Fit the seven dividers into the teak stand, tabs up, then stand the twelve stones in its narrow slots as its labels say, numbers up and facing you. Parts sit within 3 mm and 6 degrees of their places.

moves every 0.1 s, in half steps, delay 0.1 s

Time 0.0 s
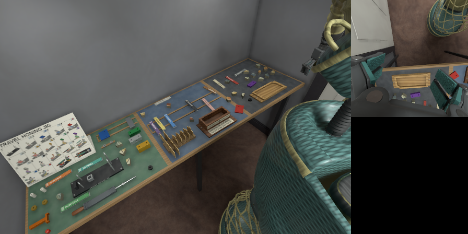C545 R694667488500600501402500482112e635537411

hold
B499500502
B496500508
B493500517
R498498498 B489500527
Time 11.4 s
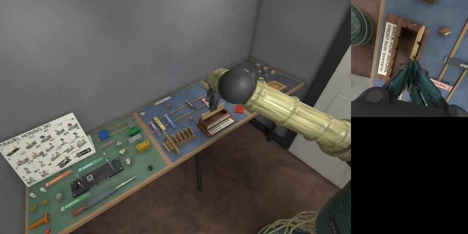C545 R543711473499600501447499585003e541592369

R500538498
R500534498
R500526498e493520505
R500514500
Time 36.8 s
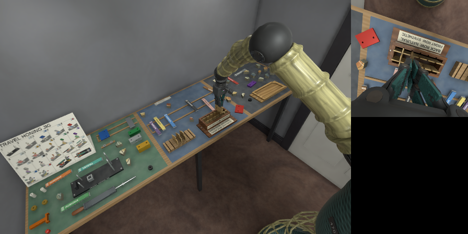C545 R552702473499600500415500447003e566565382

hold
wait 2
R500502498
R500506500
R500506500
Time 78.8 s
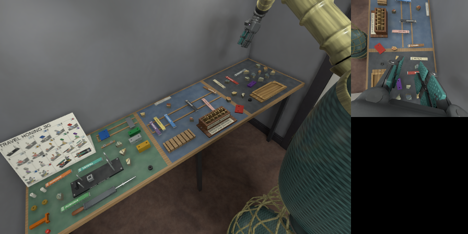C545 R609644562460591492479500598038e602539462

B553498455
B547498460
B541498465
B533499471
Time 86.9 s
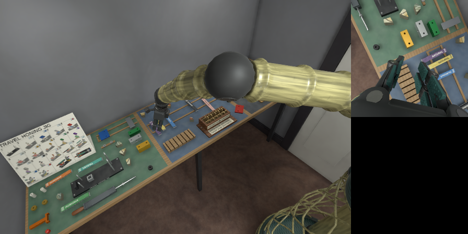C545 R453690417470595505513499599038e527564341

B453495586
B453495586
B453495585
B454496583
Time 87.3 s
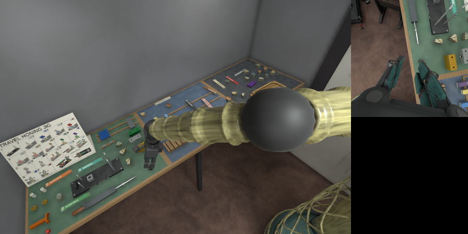C545 R448690358470595497486499599038e540564304

B454496582
B455496582
B456496581
B457496579
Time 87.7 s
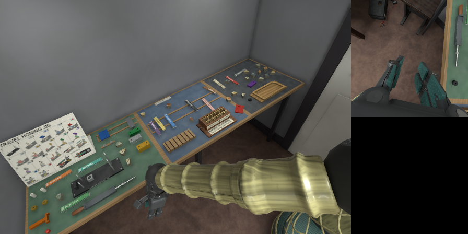C545 R459690303472595489462499592038e561564274

B457496576
B459496574
B460496571
B461497567
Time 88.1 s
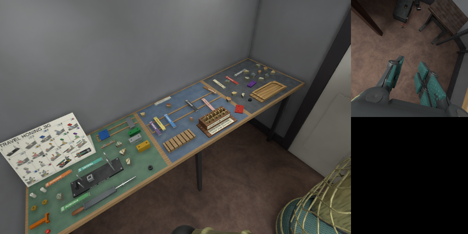C545 R481690255475595482440499580038e588564251

R500500502 B463497563
B465497562
B466497559
R500500500 B468497554
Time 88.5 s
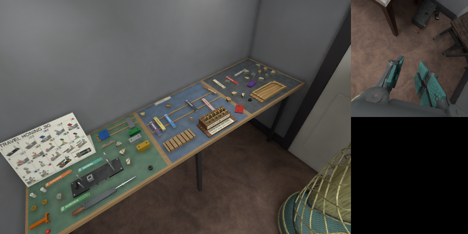C545 R509690219479595478425499566038e615564237

B470498549
B472498545
R497500504 B474498542
B476499538
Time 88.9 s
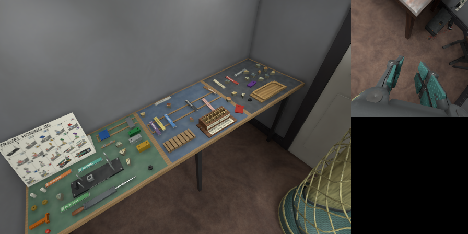C545 R537690194484595474415499552038e639564230

B478499534
B481499532
B483499528
B485499524
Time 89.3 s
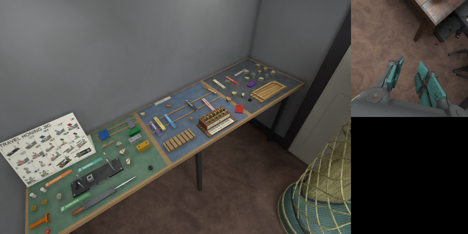C545 R558690181486595473409499542038e657564228

R500500502 B487499521
B490499517
R498500502 B492499513
B495499510
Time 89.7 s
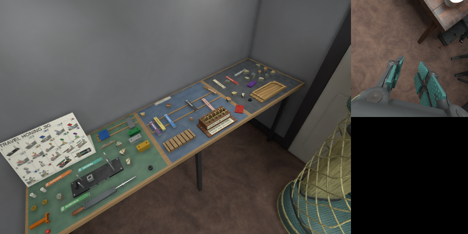C545 R570690176488595472407499537038e666564228

B497499507
B499499503
B500499498
B500499493
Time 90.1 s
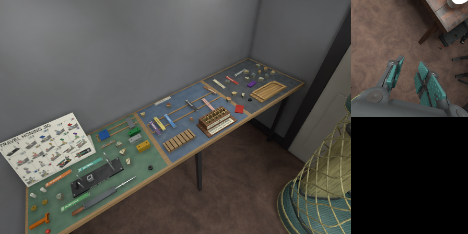C545 R572690175488595472407499536038e669564229

B500499488
B500499481
R500498502 B500499475
R499498504 B500499470
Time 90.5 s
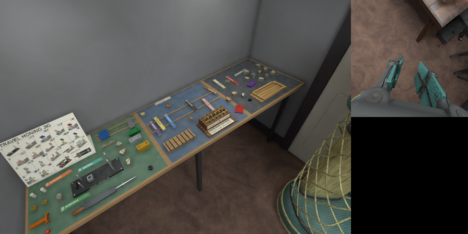C545 R564690183487595472408499540038e664564232

B500499465
R500500502 B500499459
B500499454
R498498502 B500499450
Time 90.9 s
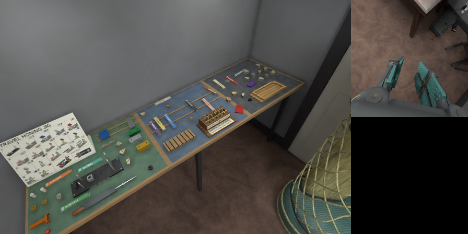C545 R544690205484595474414499550038e650563241

R500498502 B499499446
B499499441
R502498502 B499499437
B499499433
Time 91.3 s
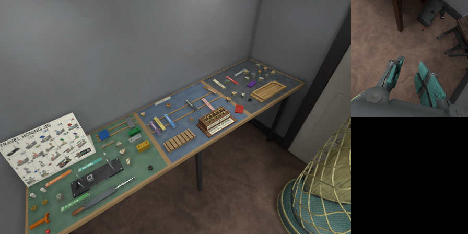C545 R520690241480595477423499564038e631563258

B499499430
B499499427
B499499425
R502498502 B499499422
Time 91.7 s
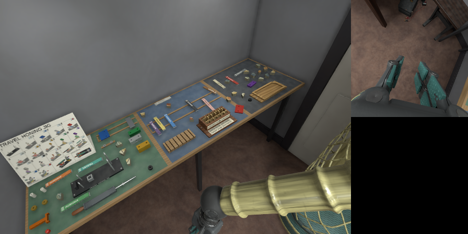C545 R499690291476595482438499579038e612563284

B498499419
B498499417
B498499415
B498499415
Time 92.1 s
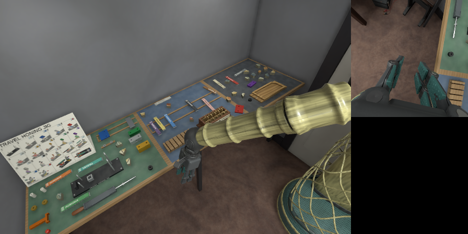C545 R489690353472595488460499591038e597563318

B499499414
B499498413
B499498413
B498498414
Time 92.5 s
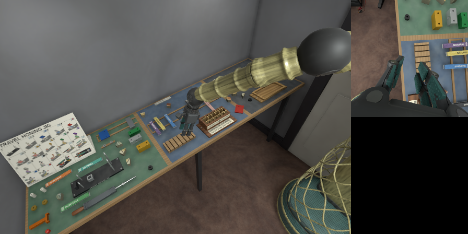C545 R495690419470595496484500599038e590563357

B498498414
B499498414
B499498415
B499498418
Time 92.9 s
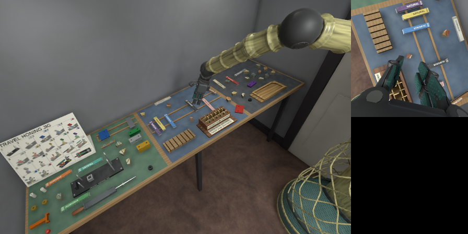C545 R519690481470595504510500599038e594563397

B499498420
B499498422
B499498424
B500498427
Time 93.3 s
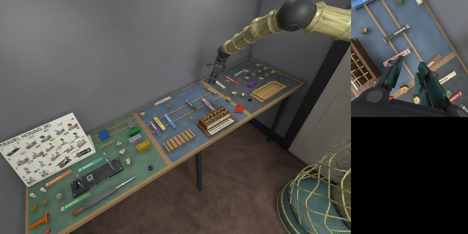C545 R553690531472595511534500594038e607563432

B500498431
B499498435
B499498438
R499496496 B499498441
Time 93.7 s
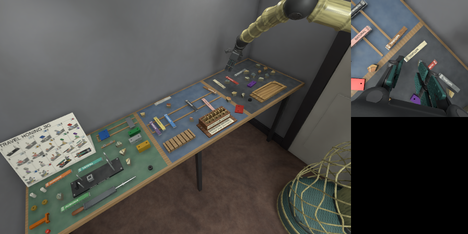C545 R592690567474595516552500585038e624563460

B499498445
B499498450
B499498455
R498500498 B499497460
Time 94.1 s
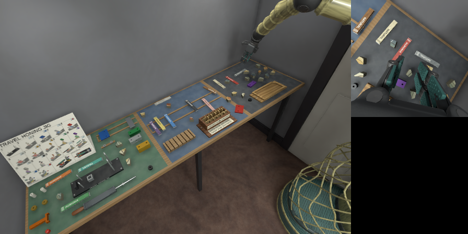C545 R627690589477595520565500576038e642563478

B498497465
R498498498 B498497470
B498497474
B498497480
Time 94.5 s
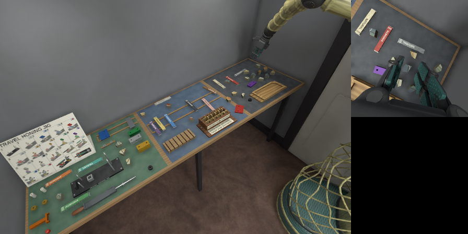C545 R650690599480595522573499569038e655563488

R498500498 B498497486
R496500497 B498497490
hold
hold
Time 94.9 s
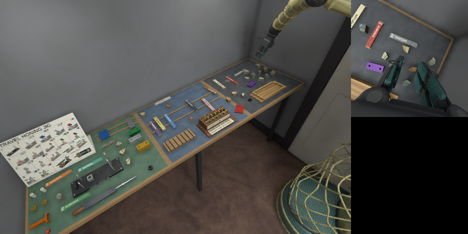C545 R659690603480595523575500566038e661563492

R498498498
hold
hold
hold
B504500499
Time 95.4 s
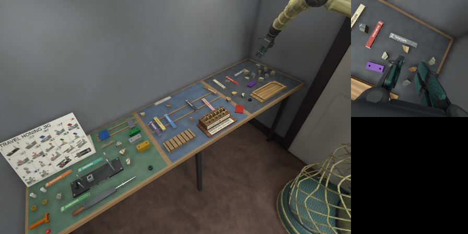C545 R659690602480595523575499566038e661563492

B514500497
B527500497
B537500500
B540501503
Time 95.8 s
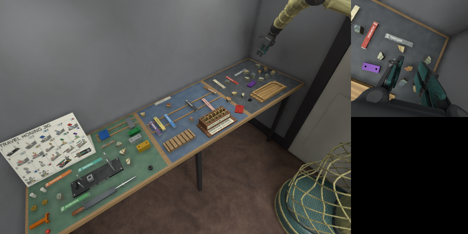C545 R662689608481595524577499563038e660563498

B536501503
B527501503
B514501504
hold
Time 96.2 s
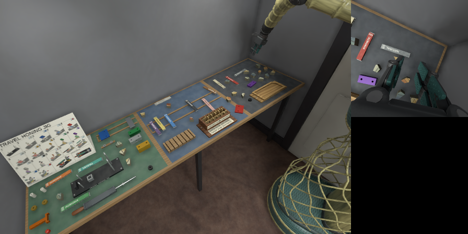C545 R651691619482595524578499563038e649563508

hold
hold
hold
hold
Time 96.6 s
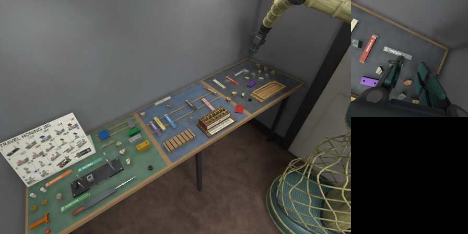C545 R648690618481595524577499563038e647563508

hold
hold
hold
hold
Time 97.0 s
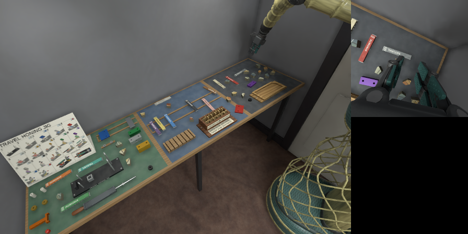C545 R649690618481595524578499563038e648563508

R498502500500488500500 B500500500
R496506499498474500500
R492508497498460498500
R489512496498448498500e522504526
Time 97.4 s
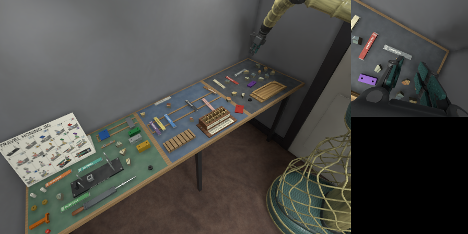C545 R648691618479595522572499570038e649563510

R488512498498440498500e523510531
R489514496497434495500e525514533
R489514496499432496500e523516531
R489516496498434498500e521518528
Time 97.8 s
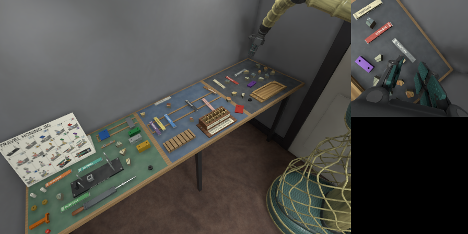C545 R646694618475596510535499594038e654565516

R488514498498434498500e519522528
R488514498501432496500e514524523
R491516496501432496500e511526518
R491514496501434496500e509528518
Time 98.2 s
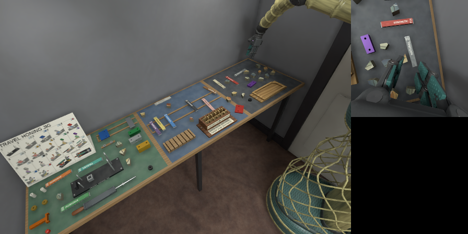C545 R643697617477597497485499599038e658569522

R488512498503434496500e506526513
R489514496503434496500e502528511
R489516496503434496500
R488514498502434498500
